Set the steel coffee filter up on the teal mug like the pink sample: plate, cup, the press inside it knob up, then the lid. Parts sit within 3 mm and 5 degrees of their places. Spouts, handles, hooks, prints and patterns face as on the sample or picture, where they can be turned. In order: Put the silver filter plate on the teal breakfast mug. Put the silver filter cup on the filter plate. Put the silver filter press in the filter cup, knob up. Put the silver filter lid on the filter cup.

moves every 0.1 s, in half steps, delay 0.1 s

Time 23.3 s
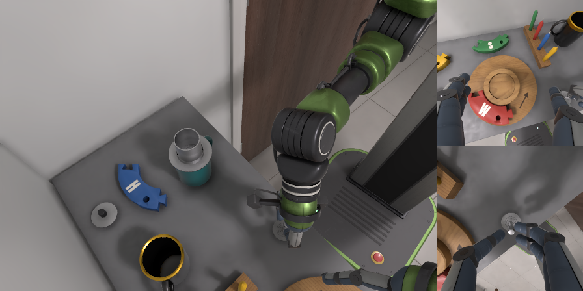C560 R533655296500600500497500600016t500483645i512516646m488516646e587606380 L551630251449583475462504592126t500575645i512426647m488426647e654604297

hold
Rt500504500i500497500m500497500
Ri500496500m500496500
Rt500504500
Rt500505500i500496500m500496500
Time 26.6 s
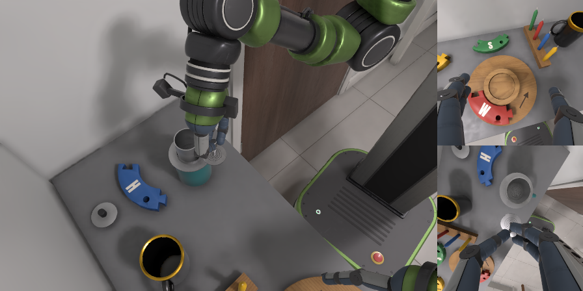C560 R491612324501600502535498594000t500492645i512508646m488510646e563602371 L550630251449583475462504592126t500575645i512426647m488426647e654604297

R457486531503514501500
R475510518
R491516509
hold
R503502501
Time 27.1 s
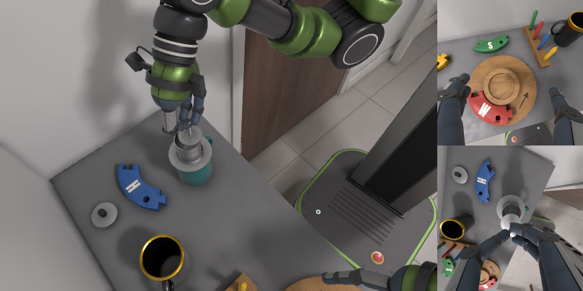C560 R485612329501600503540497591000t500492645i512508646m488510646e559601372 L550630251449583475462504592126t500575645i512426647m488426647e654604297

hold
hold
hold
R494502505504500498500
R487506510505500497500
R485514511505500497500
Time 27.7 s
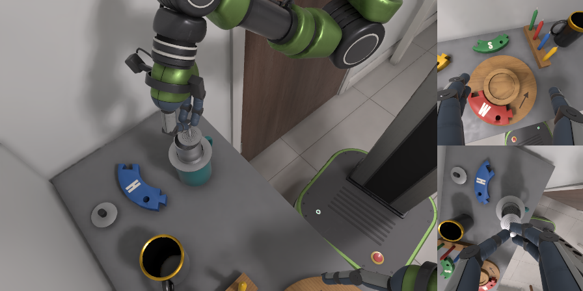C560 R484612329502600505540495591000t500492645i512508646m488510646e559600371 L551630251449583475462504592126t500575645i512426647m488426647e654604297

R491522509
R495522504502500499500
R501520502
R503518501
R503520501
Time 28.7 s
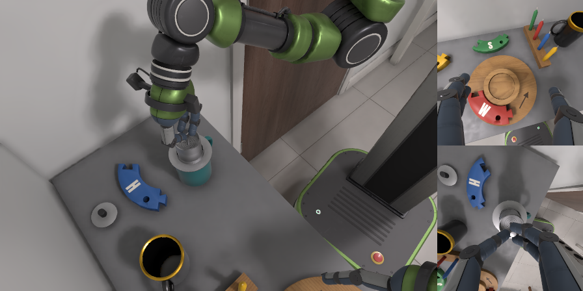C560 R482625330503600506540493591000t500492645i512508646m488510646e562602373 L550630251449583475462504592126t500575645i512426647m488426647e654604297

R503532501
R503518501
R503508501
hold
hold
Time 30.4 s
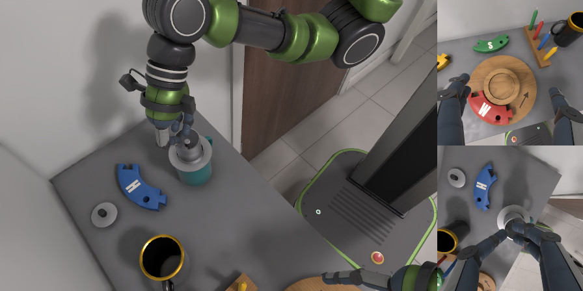C560 R477622328495600508531494595008t500486646i512512647m488512647e559600371 L551630251449583475462504592126t500575645i512426647m488426647e654604297

R444522465506462526500i500508500
R442522465506462528500
R442522465506462528500
R444522465505462529500
R444522465505460529500
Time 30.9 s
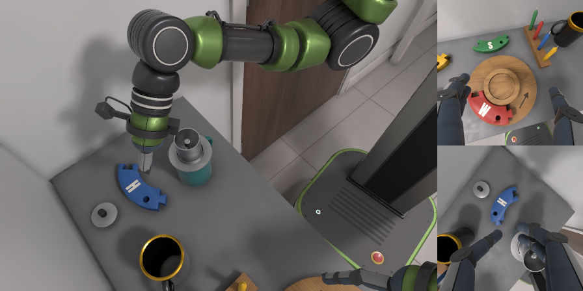C560 R464627320474596508505493600025t500478646i512520647m488520647e555598368 L550630251449583475462504592126t500575645i512426647m488426647e654604297

R444524465505460529500
R442522465506462528500
R442524465506462526500
R442524465506462526500
R442522465504460527500
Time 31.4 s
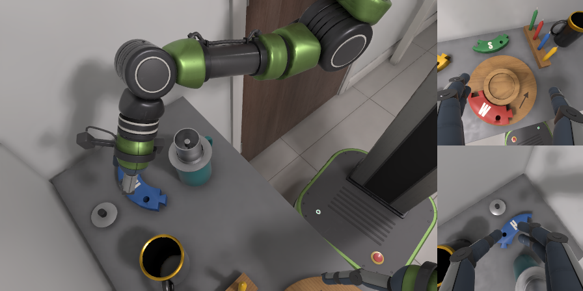C560 R451633312454589502479487597025t500478646i512520647m488520647e550595365 L550630251449583475462504592126t500575645i512426647m488426647e654604297

R443522467505462529500
R443522467505462529500
R444528469506462528500
R449542471505466524500
R458560476505472520500
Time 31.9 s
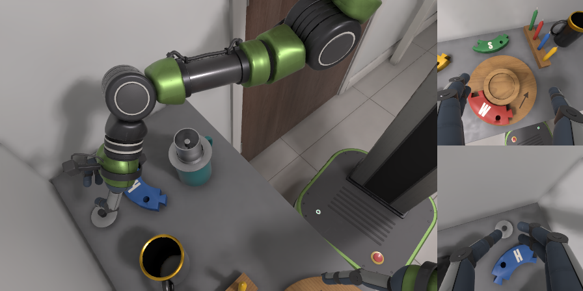C560 R437639305439578490456477587025t500478646i512520647m488520647e543591363 L550630251449583475462504592126t500575645i512426647m488426647e654604297

R475568485504482514500
R488562493502490508500
R499542498
hold
hold
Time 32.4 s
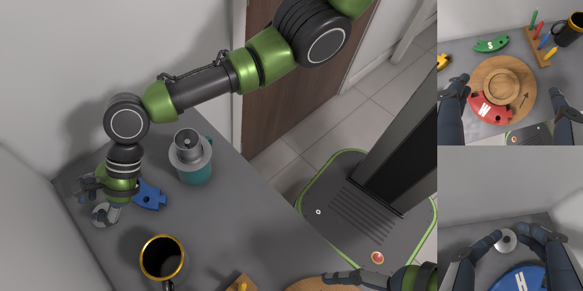C560 R434650303435575486451473583025t500478646i512520647m488520647e539588361 L550630251449583475462504592126t500575645i512426647m488426647e654604297

hold
R503516501500498500500
R501532502
R501542502
R501542502
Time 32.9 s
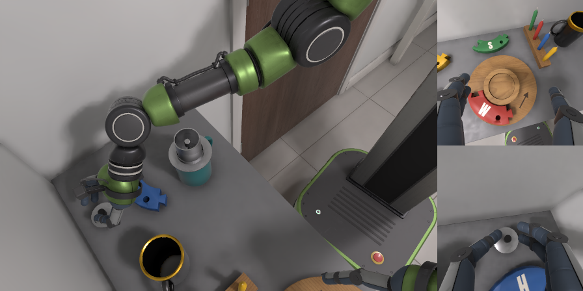C560 R433655303435575485450473582025t500478646i512520647m488520647e538587361 L550630251449583475462504592126t500575645i512426647m488426647e654604297

R503536501
R503528501
R504516500
hold
hold
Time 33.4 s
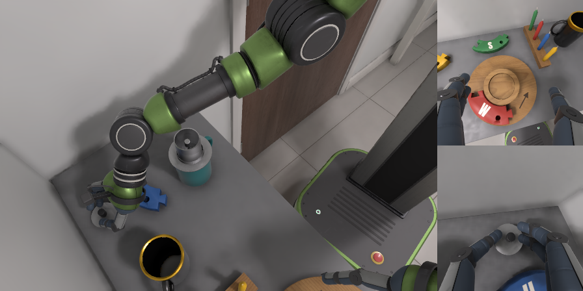C560 R433661303435575485450473582025t500478646i512520647m488520647e536586360 L550630251449583475462504592126t500575645i512426647m488426647e654604297

R503498501t500505500i500495500m500496500
Rt500506500m500495500
Rt500506500i500494500m500495500
Rt500506500i500494500m500495500
R503496501t500505500i500495500m500495500
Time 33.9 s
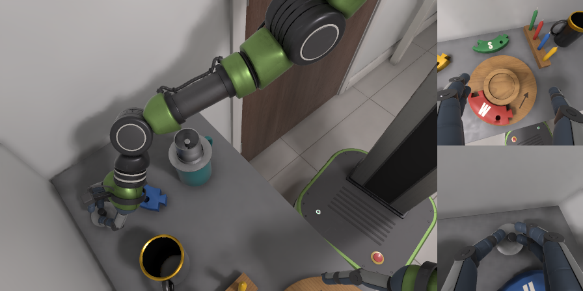C560 R433661303435575485450473582013t500485646i512514647m488516647e536585360 L550630251449583475462504592126t500575645i512426647m488426647e654604297

Rt500502499i500499499m500499499
Rt500505498i500497499m500497499
Rt500507497i500495498m500494498
Rt500508497i500494498m500493498
Rt500507497m500492497
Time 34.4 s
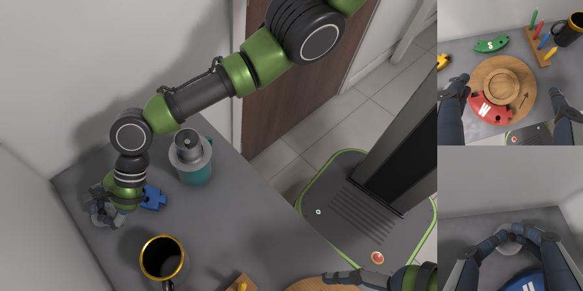C560 R433661303435575485450473582005t500489645i512508645m488515647e536585360 L550630251449583475462504592126t500575645i512426647m488426647e654604297

Ri500497499m500491497
hold
Rm500490497
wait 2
R504476500
R508454503
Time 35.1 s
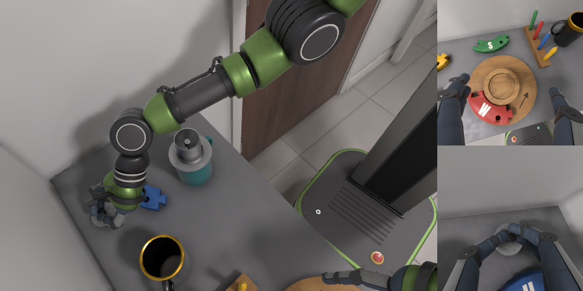C560 R433659303435575485450473582003t500489644i512506644m488515647e536586360 L550630251450583475462504592126t500575645i512426647m488426647e654604297

R529432515
R551424529503498501500
R574416540
R584412547503496501500
R592410550504496500500
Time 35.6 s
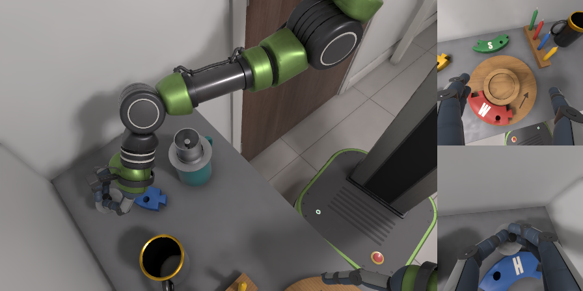C560 R443645309435575485449472581003t500489644i512506644m488515647e550596367 L550630251449583475462504592126t500575645i512426647m488426647e654604297

R591412552504496500500
R593412552504496500500
R591412552
R591410552504496500500t500505499m500490496
R590412551
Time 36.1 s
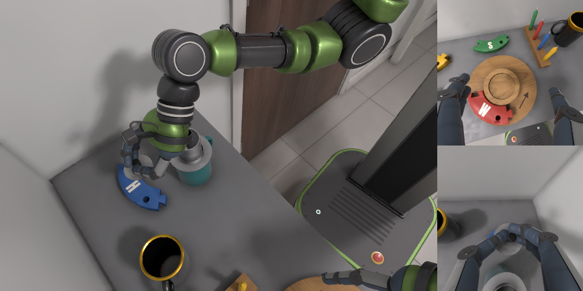C560 R463626319435575485447470579003t500489645i512506644m488515647e566603374 L550630251449583475462504592126t500575645i512426647m488426647e654604297

R581424546504496500500
R571442538
R548476526t500504498i500501500m500492497
R529504515m500493497
R514516507t500503499i500502501
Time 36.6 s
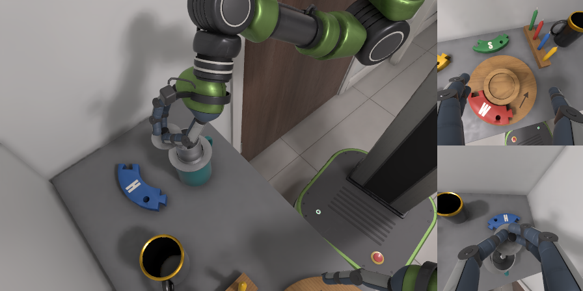C560 R476616327436575485445468578004t500489645i512506644m488514647e575605378 L551630251449583475462504592126t500575645i512426647m488426647e654604297

R506510504m500492497
Rt500505498i500500501m500491497
Ri500499500
Rt500506498
Rt500505498m500492497
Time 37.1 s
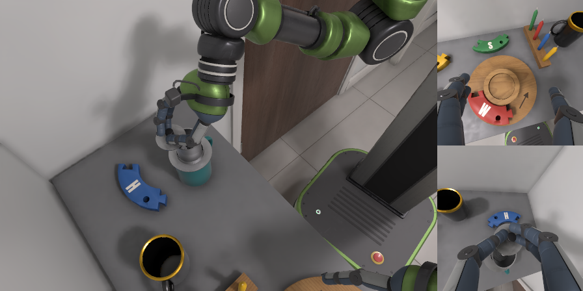C560 R476618327436575486445468578004t500488645i512507645m488514647e576605379 L550630251449583475462504592126t500575645i512426647m488426647e654604297

R513498505501500502500
R531498514502500504500t500504499
R542506520
R541516521502500504500i500501500m500493498
R526524514
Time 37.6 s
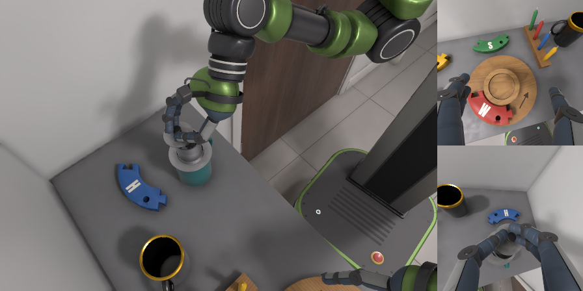C560 R481619330434574486446467577005t500488646i512506645m488514646e582606381 L550630251449583475462504592126t500575645i512426647m488426647e654604297

R514524507t500504499
R505520502t500503499
R503518501m500494498 L500500500
R501514502i500501501
R503512501t500503499m500495498
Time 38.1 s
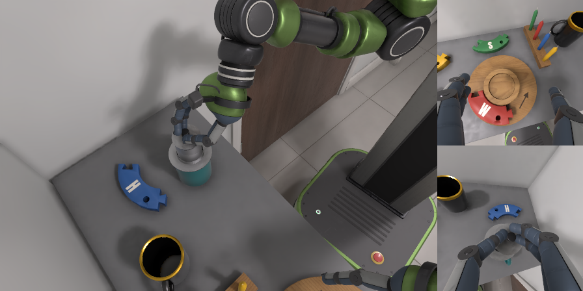C560 R483623331434574486446466577005t500488646i512507645m488514647e585606382 L550630251450583475462504592126t500575645i512426647m488426647e654604297

R503508501i500502501
Rt500502499
R503502501m500496499
hold
hold
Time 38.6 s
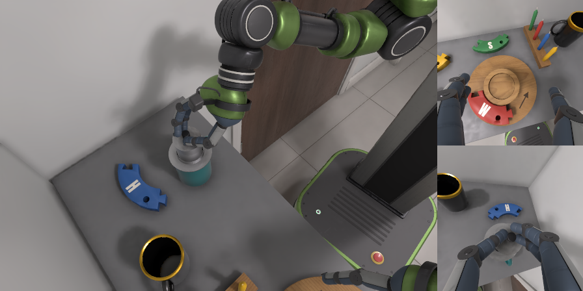C560 R483625331434574486446466577006t500488646i512509646m488515647e586606382 L550630251449583475462504592126t500575645i512426647m488426647e654604297

Rt500502499m500494498
Rm500495499
Rt500501500m500498500
Rt500499500i500501500m500501500
Rt500497500i500502500m500502500
Rt500496500i500504500m500504499
Rt500494500i500505500m500504499
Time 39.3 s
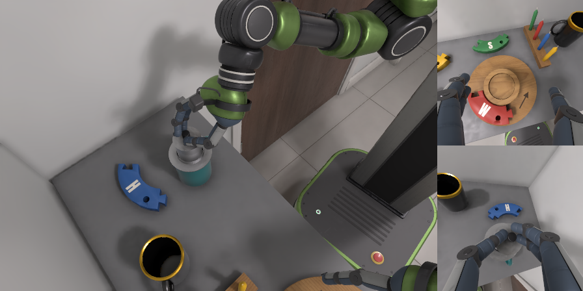C560 R483625331434574486446466577009t500487645i512511646m488517647e586606383 L550630251449583475462504592126t500575645i512426647m488426647e654604297

Rt500492500i500507500m500504499
Rt500491501m500501500
Rt500491501
Ri500502501m500499500
R501498502t500493502
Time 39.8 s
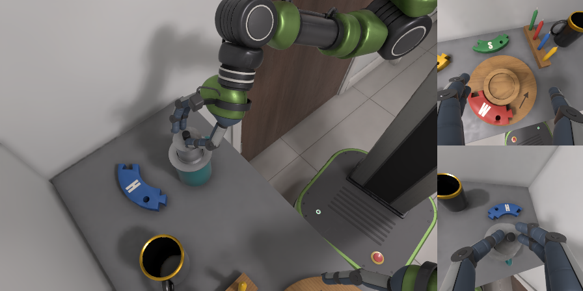C560 R483624331434574486446466577020t500481644i512517646m488519647e586606383 L551630251449583475462504592126t500575645i512426647m488426647e654604297

R501480502
R503460501
R514450502496504500500t500500501
R529452506491510500500t500504500
R554460512483518497500
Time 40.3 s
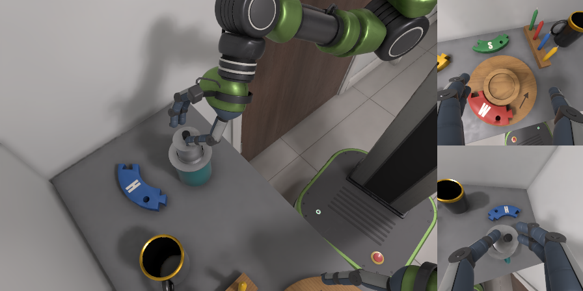C560 R484618331434574486448468579024t500477646i512518647m488519647e586606382 L550630251450583475462504592126t500575645i512426647m488426647e654604297

R571464515479524497500t500498499i500505500m500504500
R583466516475528494500t500488499i500514499m500513500
R583468516474528497500t500482500i500519500m500519500
R569474516479524497500t500485500
R552480513483518497500m500509500
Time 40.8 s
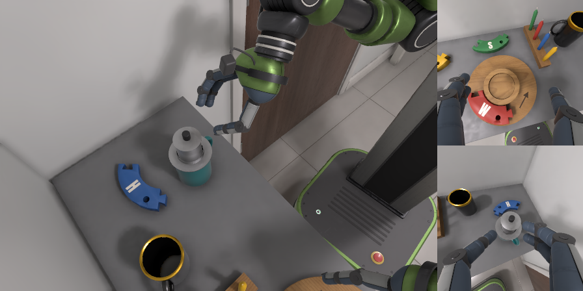C560 R500611334434573486463483591053t500464646i512534647m488534647e601606389 L551630251449583475462504592126t500575645i512426647m488426647e654604297

R530488508490510498500
hold
hold
R503500501
hold
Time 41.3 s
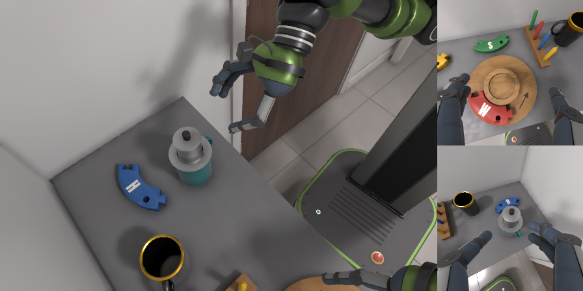C560 R503610335434574486467488594059t500461646i512537647m488538647e605605391 L550630251449583475462504592126t500575645i512426647m488426647e654604297

hold
hold
hold
hold
hold
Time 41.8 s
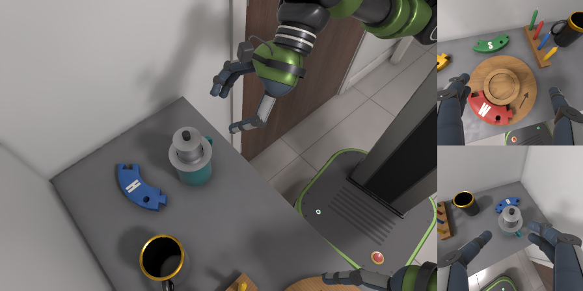C560 R504610335434574486467488594059t500461646i512537647m488538647e606605391 L550630251449583475462504592126t500575645i512426647m488426647e654604297

hold
hold
hold
hold
hold
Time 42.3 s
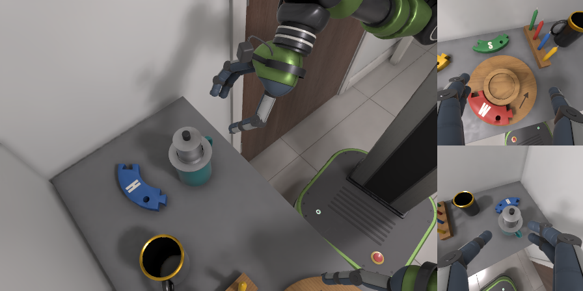C560 R504610335434574486467488594059t500461646i512537647m488538647e605605391 L550630251449583475462504592126t500575645i512426647m488426647e654604297

done
